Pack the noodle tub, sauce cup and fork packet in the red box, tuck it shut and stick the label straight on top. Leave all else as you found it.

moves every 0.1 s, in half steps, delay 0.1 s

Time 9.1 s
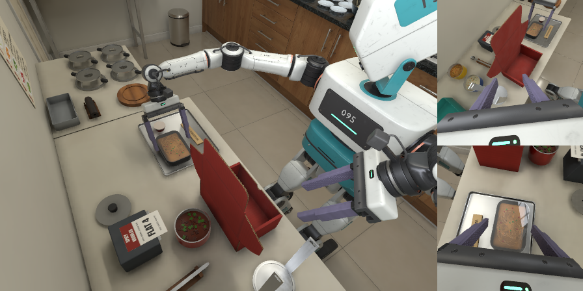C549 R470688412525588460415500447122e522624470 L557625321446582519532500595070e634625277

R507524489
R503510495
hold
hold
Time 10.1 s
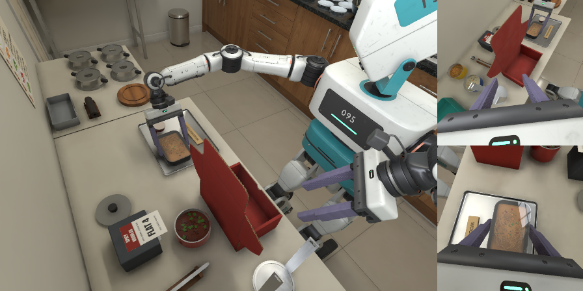C549 R471688410525588460415501447100e522624470 L557625321446582519532500595070e634625277

R538418495
R566428490
R584440489
R596450485
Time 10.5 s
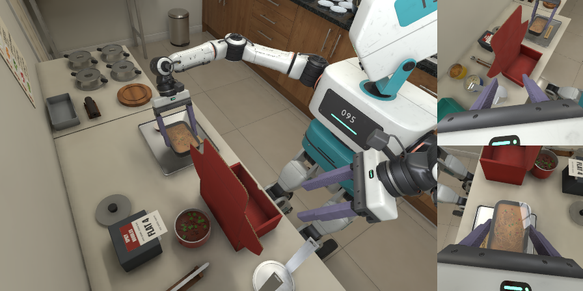C549 R484673408524589461415500447100e526617483 L557625321446582519532500595070e634625277

R599458474499500498500e523480547
R595464461e514480525
R581478437499500498500e501486498
R568488416e489488470
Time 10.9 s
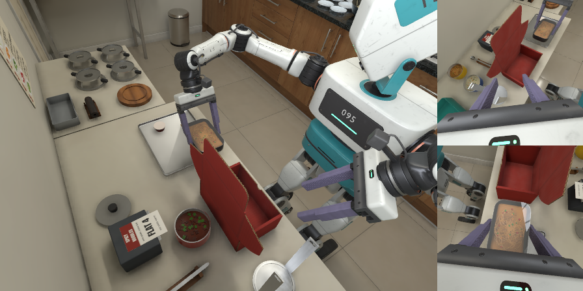C549 R502666402524589461415500448100e529614490 L557625321446582519532500595070e634625277

R559494407e481490451
R554496404e480486441
R552498403e482484434
R552498403e485486429
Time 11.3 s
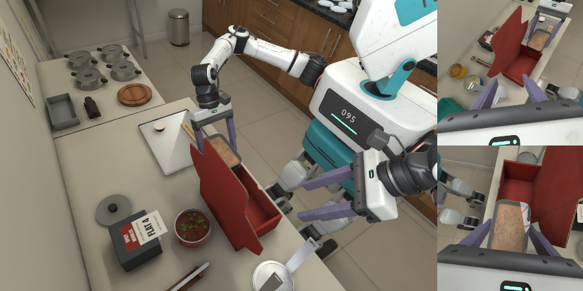C549 R517665378525589461415500447100e524610476 L557625321446582519532500595070e634625277

R552498403e487488424
R550498403e491490421
R550498403e496488418
R548498410e501488422
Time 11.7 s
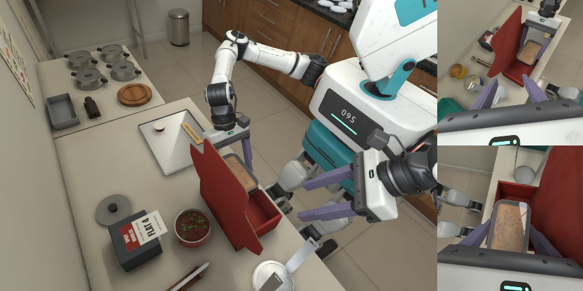C549 R528665357525589461415501447100e522608457 L557625321446582519532500595070e634625277

R529496445498502501500
hold
R499496502
hold
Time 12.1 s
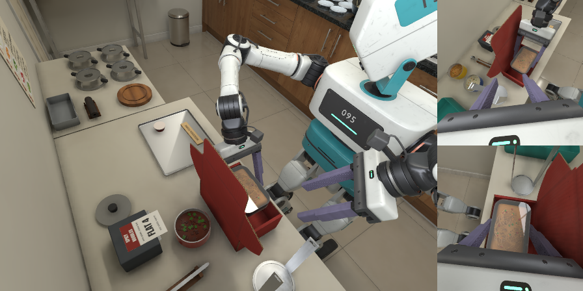C549 R532665349524588460414500448100e523607451 L557625321446582519532500595070e634625277

R500502500
R490522495
R483542491
R490558495
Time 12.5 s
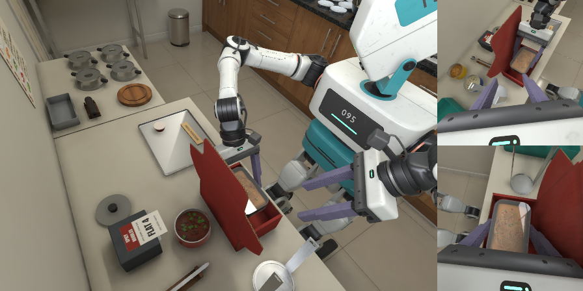C549 R531669349524588460415500448100e522608451 L557625321446582519532500595070e634625277

R498566499
R501568502500500500500
R498564501
R500550500
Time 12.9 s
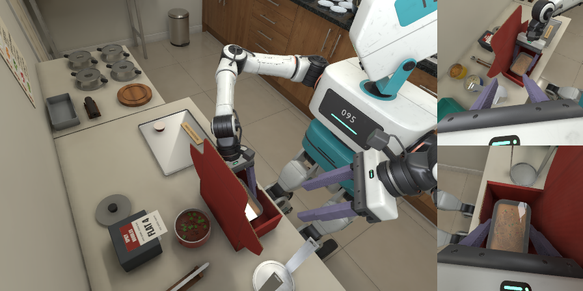C549 R530684348524588460415500448100e521615450 L557625321446582519532500595070e634625277

R500536500500500500510
R501518502500500500507
R500506500
hold
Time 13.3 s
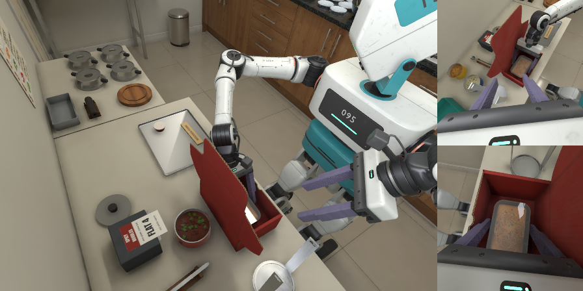C549 R530690348525588460415500448110e521620449 L557625321446582519532500595070e634625277

hold
hold
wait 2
R491466517
R481430535e502460535
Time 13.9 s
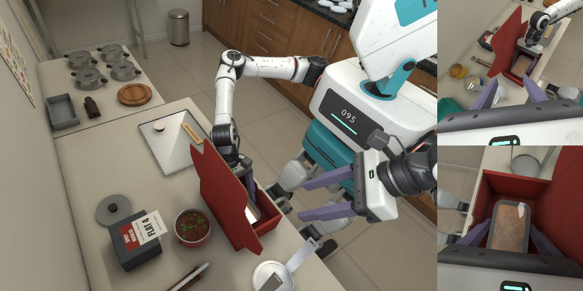C549 R530691348525588460415500448107e521620449 L557625321446582519532500595070e634625277

R478416544e504456541
R479424548500498500491
R471442563
R466460580502500499481
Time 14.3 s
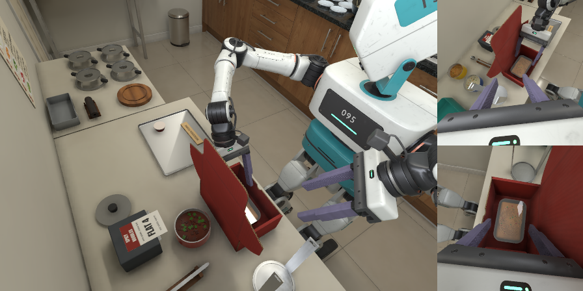C549 R525674357524588460415500448107e522612458 L557625321446582519532500595070e634625277

R462476589
R460486594500500500482
R456492595499502498500
R453494592499506498495e521506567
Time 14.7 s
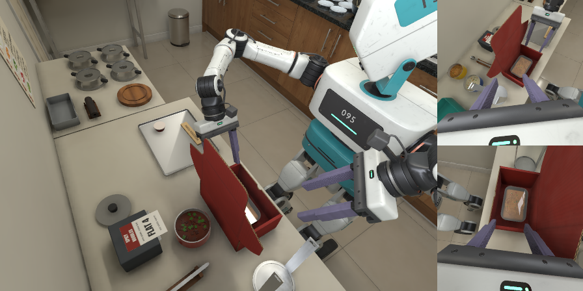C549 R516667379524588459414499448080e525613479 L557625321446582519532500595070e634625277

R447498587500512500500e523502562
R440502583500518500500
R432506579498524499500
R427510575498528499500
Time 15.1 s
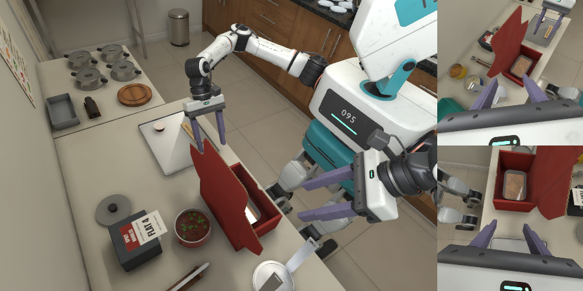C549 R505667396521588456410500456075e529614490 L557625321446582519532500595070e634625277

R424512573496532501500
R424512572496534501500
R424512572496534499500
R424512572496534499500
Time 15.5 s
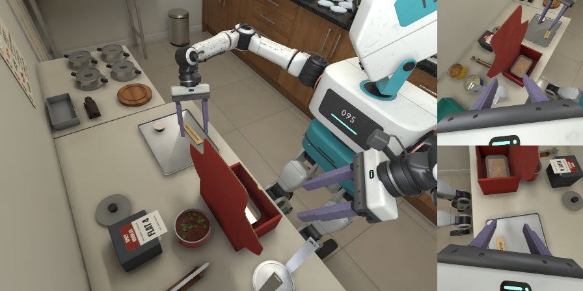C549 R486670415509586449402499482075e535619501 L557625321446582519532500595070e634625277

R424512572496534501500e515504521
R422512574496534501500e511502515
R422512574496534501500e507504510
R422514574496534499500
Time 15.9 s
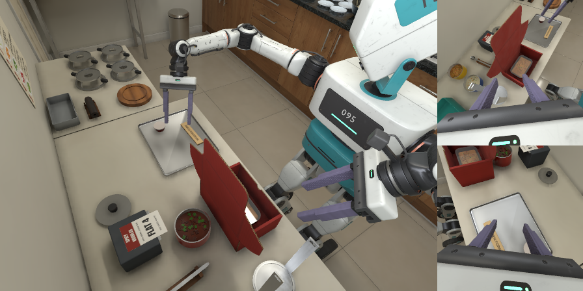C549 R471672429497584446400499504075e537620504 L557625321446582519532500595070e634625277

R422510572496534499500
R429510568498530501500
R457506543499518502500
R485502513
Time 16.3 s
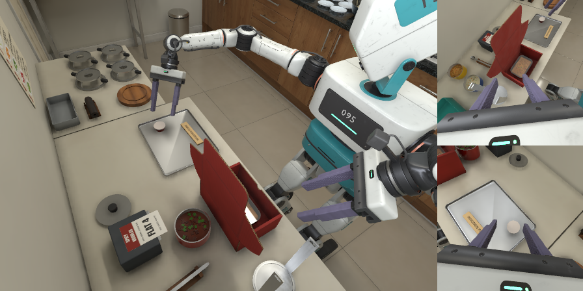C549 R453675446483582445405501531075e537621504 L557625321446582519532500595070e634625277

hold
hold
hold
hold
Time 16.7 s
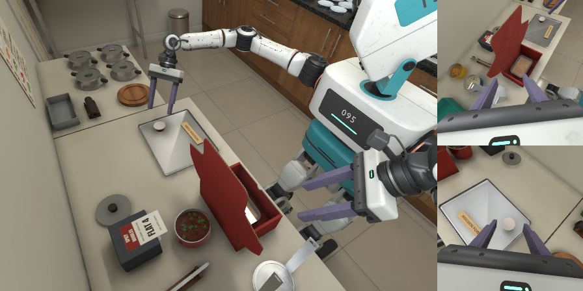C549 R452675447482582445405500531075e537621504 L557625321446582519532500595070e634625277

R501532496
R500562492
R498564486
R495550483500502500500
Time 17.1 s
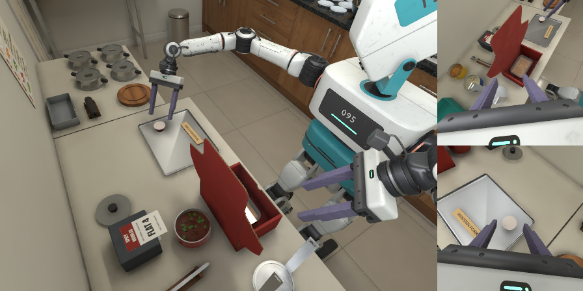C549 R452684446482582446405500531075e537623504 L557625321446582519532500595070e634625277

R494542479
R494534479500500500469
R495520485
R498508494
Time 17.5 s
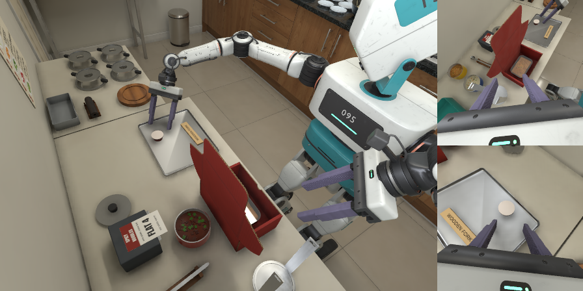C549 R451692441482582446405500532075e534626500 L557625321446582519532500595070e634625277

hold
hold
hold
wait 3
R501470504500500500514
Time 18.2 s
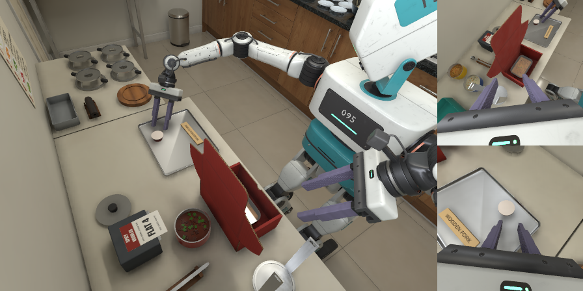C549 R451693441482582446405500532044e534626500 L557625321446582519532500595070e634625277

R502442506500500500527
R504430501e504474505
R505436490500500500530e501476502
R506450465e496480493
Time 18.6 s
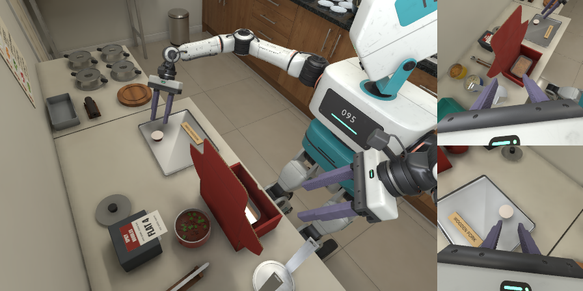C549 R452680441482582446405500532066e535622502 L557625321446582519532500595070e634625277

R508466443
R506482458
hold
R500500500
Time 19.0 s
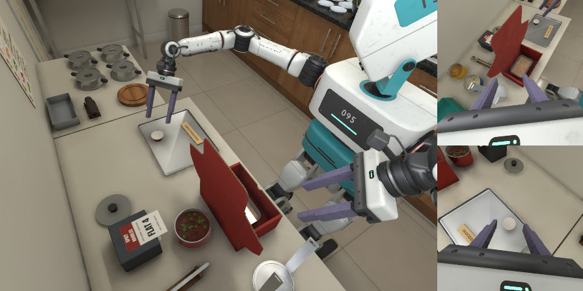C549 R453674433482582446405500532074e534620500 L557625321446582519532500595070e634625277

hold
R499506498
R499532496
R500558492
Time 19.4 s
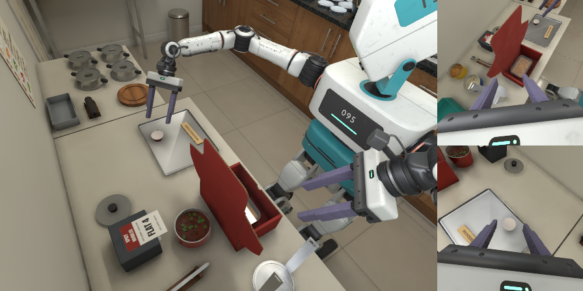C549 R453675432481582446405500532074e534621500 L557625321446582519532500595070e634625277

R498564486499500498500
R495554483
R494544479
R494536479500502500470
